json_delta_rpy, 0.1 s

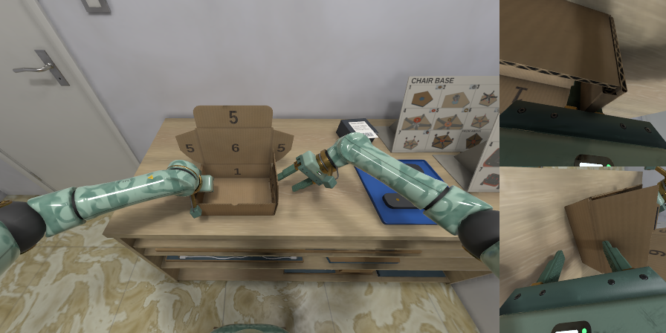R 532 -125 79, 1 70 -72, 2 72 70, 72. L 550 168 27, 50 0 -87, -1 100 0, 9. Base. Head 0 48. Camera 163 0 565, 67 0 -74, 0 -100 0

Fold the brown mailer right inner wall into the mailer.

{"right": {"position": {"x": 0.6, "y": 12.0, "z": 0.5}, "rotation": {"roll": -1.7, "pitch": 0.1, "yaw": 0.0}, "grip": 0.58}, "left": {"grip": 0.00}}
